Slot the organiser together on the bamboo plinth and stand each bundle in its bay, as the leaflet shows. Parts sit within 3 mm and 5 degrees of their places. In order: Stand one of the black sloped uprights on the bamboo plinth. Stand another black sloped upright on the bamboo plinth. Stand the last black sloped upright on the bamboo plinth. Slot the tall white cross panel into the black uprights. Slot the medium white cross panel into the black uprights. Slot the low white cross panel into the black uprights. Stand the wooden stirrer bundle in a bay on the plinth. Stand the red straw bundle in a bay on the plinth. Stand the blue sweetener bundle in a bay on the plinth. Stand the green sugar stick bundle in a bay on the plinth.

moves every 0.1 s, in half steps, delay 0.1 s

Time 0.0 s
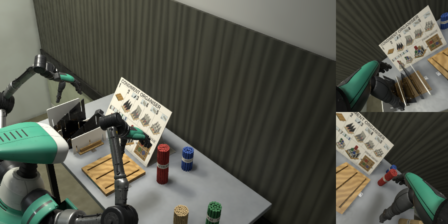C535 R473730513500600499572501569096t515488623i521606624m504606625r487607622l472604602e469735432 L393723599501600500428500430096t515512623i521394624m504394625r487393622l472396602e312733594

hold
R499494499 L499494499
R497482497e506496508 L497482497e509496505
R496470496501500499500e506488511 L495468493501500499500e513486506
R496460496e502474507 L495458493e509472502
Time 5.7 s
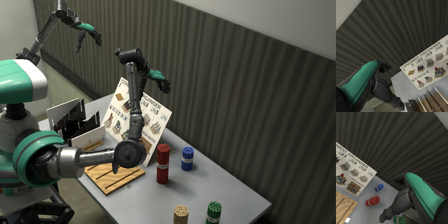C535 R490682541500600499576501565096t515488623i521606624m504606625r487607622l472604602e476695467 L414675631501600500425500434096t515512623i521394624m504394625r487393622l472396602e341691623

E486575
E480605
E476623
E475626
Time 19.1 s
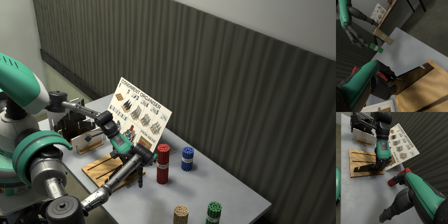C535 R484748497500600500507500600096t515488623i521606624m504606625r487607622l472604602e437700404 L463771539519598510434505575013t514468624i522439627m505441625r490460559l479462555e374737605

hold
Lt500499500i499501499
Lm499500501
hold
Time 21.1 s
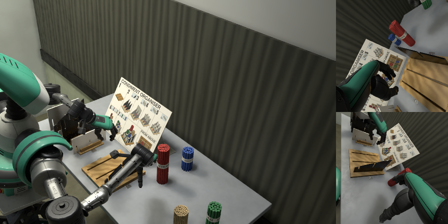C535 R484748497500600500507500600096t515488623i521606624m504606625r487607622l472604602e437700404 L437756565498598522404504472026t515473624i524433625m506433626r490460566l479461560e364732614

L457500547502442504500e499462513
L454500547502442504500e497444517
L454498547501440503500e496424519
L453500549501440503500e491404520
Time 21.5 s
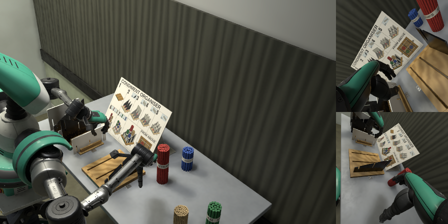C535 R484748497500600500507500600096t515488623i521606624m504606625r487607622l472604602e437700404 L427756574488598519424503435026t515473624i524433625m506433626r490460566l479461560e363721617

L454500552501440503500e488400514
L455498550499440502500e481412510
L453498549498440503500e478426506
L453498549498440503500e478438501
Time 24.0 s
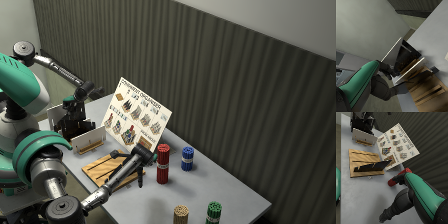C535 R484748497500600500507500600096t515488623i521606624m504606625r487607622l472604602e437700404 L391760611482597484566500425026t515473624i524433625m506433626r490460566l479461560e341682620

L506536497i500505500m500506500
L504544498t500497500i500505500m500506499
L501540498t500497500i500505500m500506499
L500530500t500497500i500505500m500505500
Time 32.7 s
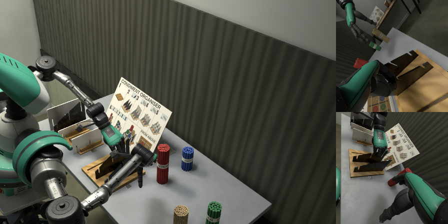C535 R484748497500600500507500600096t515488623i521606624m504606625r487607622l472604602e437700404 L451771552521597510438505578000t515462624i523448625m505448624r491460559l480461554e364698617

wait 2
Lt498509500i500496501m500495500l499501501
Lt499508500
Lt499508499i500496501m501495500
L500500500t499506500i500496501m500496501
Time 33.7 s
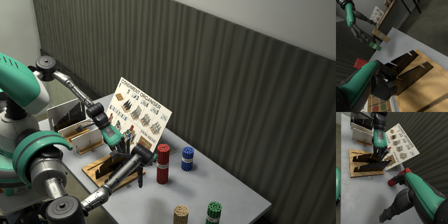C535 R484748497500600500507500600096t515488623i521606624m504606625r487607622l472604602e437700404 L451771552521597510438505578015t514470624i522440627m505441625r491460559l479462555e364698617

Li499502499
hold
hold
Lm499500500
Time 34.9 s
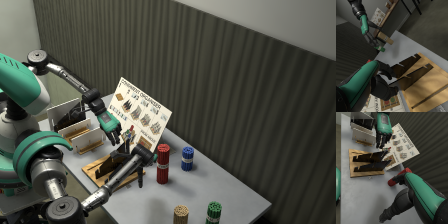C535 R484748497500600500507500600096t515488623i521606624m504606625r487607622l472604602e437700404 L445752560521597511438504578026t515474624i524433626m506432625r490460564l479462559e348692622

L430498582e396518520
L428504581501498503500e398522512
L429506579e400532505
L430506582e403530497
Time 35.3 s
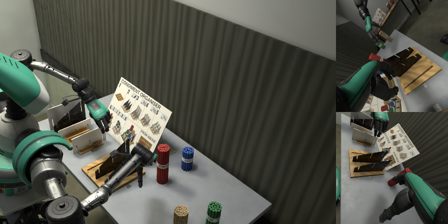C535 R484748497500600500507500600096t515488623i521606624m504606625r487607622l472604602e437701404 L430751578520597512437504577026t515474624i524433626m506432625r490460566l478461560e326698625

L429506583502500501500e403524488
L429508583
L430506582501498503500
L431508583501498503500
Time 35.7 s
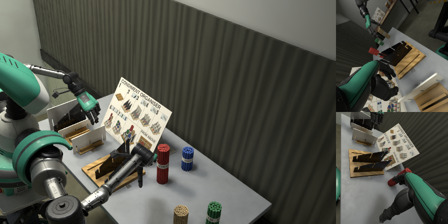C535 R484748497500600500507500600096t515488623i521606624m504606625r487607622l472604602e437700404 L414752596520597513436503577026t515474624i524433626m506432625r490460566l478461560e306703621

L430506584
L430506584502498501500
L430508584
L429508586
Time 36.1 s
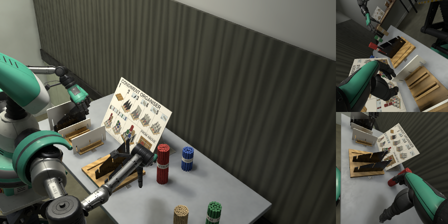C535 R484748497500600500507500600096t515488623i521606624m504606625r487607622l472604602e437700404 L401753612520597514435502576026t515474624i524433626m506432625r490460566l478461560e295707616

L430508584501498503500
L433512579502498504500
L449518563
L473526535
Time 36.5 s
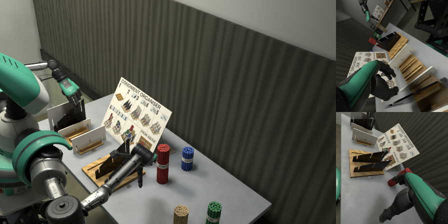C535 R484748497500600500507500600096t515488623i521606624m504606625r487607622l472604602e437700404 L385755632519597516434501575026t515474624i524433626m506432625r490460566l478461560e286709610

L490526513
L498516503
hold
hold
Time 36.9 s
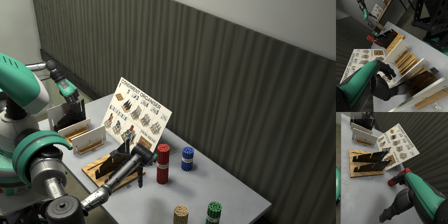C535 R484748497500600500507500600096t515488623i521606624m504606625r487607622l472604602e437700404 L383760635518597516434500575026t515474624i524433626m506432625r490460566l478461560e286710610

L500500500
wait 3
L496510502t500496500i500506500m500505500
L494522506
L494538506i500506500m500505500
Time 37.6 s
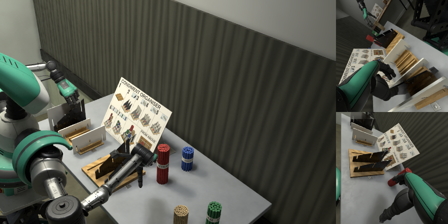C535 R484748497500600500507500600096t515488623i521606624m504606625r487607622l472604602e437700404 L382761635518597516434500576022t515472624i524435626m506435625r490460566l478461560e286710610

L496546502t500497500i500506500m500505500
L497540501t500497500i500506500m500505500
L500528500i499506500m500505500
L500516500t500497501i499506500m500505500
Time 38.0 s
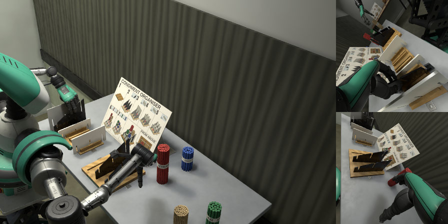C535 R484748497500600500507500600096t515488623i521606624m504606625r487607622l472604602e437700404 L381769636518597516435500576013t515469624i524442626m506440625r490460566l478461560e286710610

Lt500496501i500506500m500505500
Lt500496500m500505500
Lt500493500i500503499m500505500
Lt500494498i499505498m500502499
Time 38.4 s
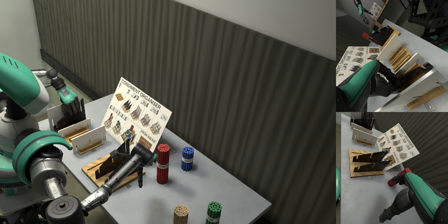C535 R484748497500600500507500600096t515488623i521606624m504606625r487607622l472604602e437700404 L381771636518597516434500576003t515465625i524447626m506447626r490460566l478461560e287710611

Lt501485495i498509497m499504497r500500498l501500498
Lt502478491i496513495m499508495r500500497
Lt502477490i496514494m499509494l501500497
Lt502476491i495515494m499510495r500500497l501500497
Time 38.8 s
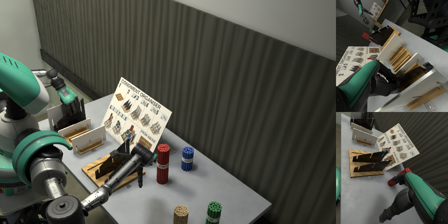C535 R484748497500600500507500600096t515488623i521606624m504606625r487607622l472604602e437700404 L381772636518597516434500575000t515463625i524448626m506448625r490460564l479461558e287710611

Lr500500497
Ll501500498
Lt503476490r500500497l500500498
hold
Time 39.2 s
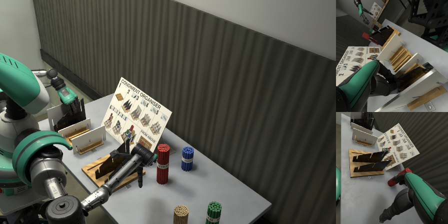C535 R484748497500600500507500600096t515488623i521606624m504606625r487607622l472604602e437700404 L381772636518597516434500575000t514463625i523449626m505449625r490460560l479461555e287710611

Lr500499497l500500498
L500498500
L500496500r500499498l500499498
hold
hold
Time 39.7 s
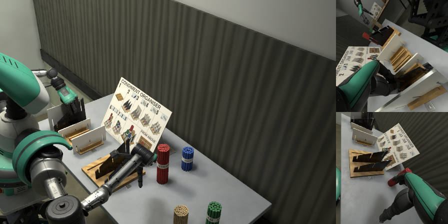C535 R484748497500600500507500600096t515488623i521606624m504606625r487607622l472604602e437700404 L382771636518597516434500575000t514463625i523449626m505449625r490459557l478460552e287710611

Lr500499499l500499499
hold
Li498510496l501501502
Ll501501502
Ll501501502
Ll501502501
hold
Li498507498
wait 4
L500484500
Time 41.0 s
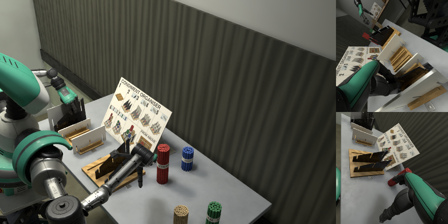C535 R484748497500600500507500600096t515488623i521606624m504606625r487607622l472604602e437700404 L381771636518597516434500576000t514463625i523448626m505448625r490458557l479462554e287710611

L500464500
L500436500
L501414498
L508404491
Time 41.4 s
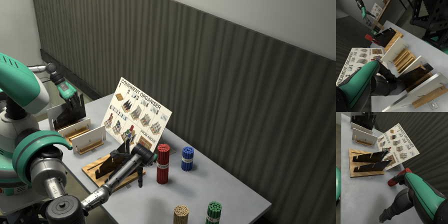C535 R484748497500600500507500600096t515488623i521606624m504606625r487607622l472604602e437700404 L382759636518597516434500575000t514463625i523448626m505448625r490458557l479462554e286709610

L517406480
L533424459
L551444440
L562468425498500499500
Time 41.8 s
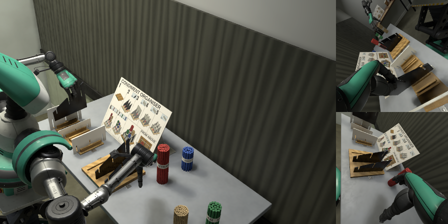C535 R484748497500600500507500600096t515488623i521606624m504606625r487607622l472604602e437700404 L389742628518597516434500575000t514463625i523448626m505448625r490458557l479462554e289708612

L567484421
L566494418
L567498416e548484528
L569498417e556480528
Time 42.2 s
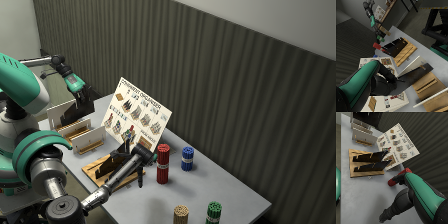C535 R484748497500600500507500600096t515488623i521606624m504606625r487607622l472604602e437700404 L403740610518597515434501575000t514463625i523448626m505448625r490458557l479462554e298705618

L569496417e566480526
L569500417e571480525
L569498417499500497500e580478521
L569498417e585478517
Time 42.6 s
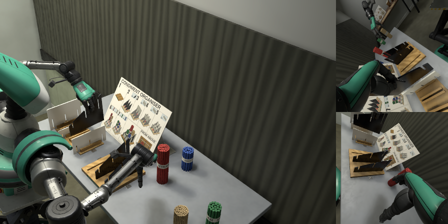C535 R484748497500600500507500600096t515488623i521606624m504606625r487607622l472604602e437700404 L418739591519597515434501576000t514463625i523448626m505448625r490458557l479462554e314700623

L568500419e588476512
L568506422e589474506
L564520426
L551546440
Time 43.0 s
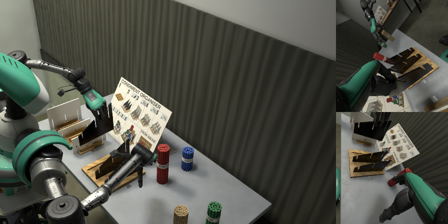C535 R484748497500600500507500600096t515488623i521606624m504606625r487607622l472604602e437700404 L433741574519597514435502576000t514463625i523448626m505448625r490458557l479462554e334695624

L538568458
L521582475
L509582489499500497500e521526500
L501566498e509518501
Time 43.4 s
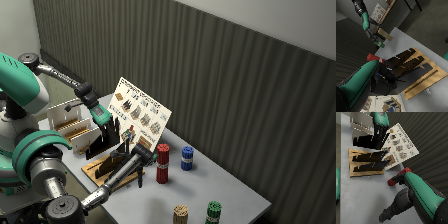C535 R484748497500600500507500600096t515488623i521606624m504606625r487607622l472604602e437700404 L438758567520597514435503576000t514463625i523448626m505448625r490458557l479462554e343700624

L499542502
L499522502
L499510502
hold
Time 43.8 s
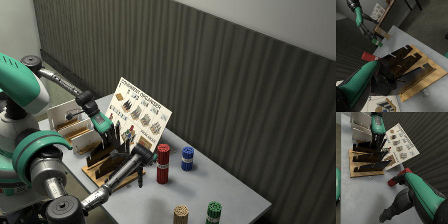C535 R484748497500600500507500600096t515488623i521606624m504606625r487607622l472604602e437700404 L438764567520597514435503576000t514463625i523448626m505448625r490458557l479462554e344702624

L500500500
hold
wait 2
L502506501495500504500
L503512502493502508500
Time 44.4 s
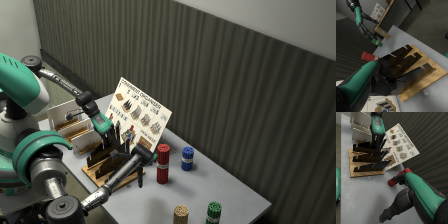C535 R484748497500600500507500600096t515488623i521606624m504606625r487607622l472604602e437700404 L438765567519597512435503576000t514463625i523448626m505448625r490458557l479462554e344703624

L503514502493502508500
L504514500493502508500
L504512500
L502510501
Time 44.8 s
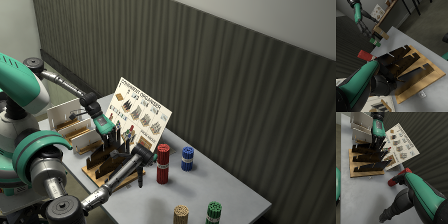C535 R484748497500600500507500600096t515488623i521606624m504606625r487607622l472604602e437700404 L439768567514599508436503576000t514463625i523448626m505448625r490458557l479462554e346705624

L501506503
L501504503501500498500
L500504500502500497500
L498506496502500497500
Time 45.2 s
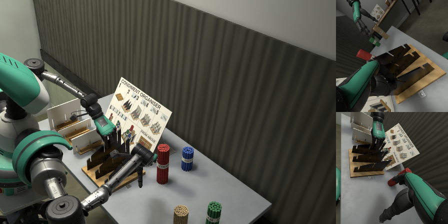C535 R484748497500600500507500600096t515488623i521606624m504606625r487607622l472604602e437700404 L440770567515598509436503576000t514463625i523448626m505448625r490458557l479462554e346706624

L494508494504500498500
L493510496504500498500
hold
hold
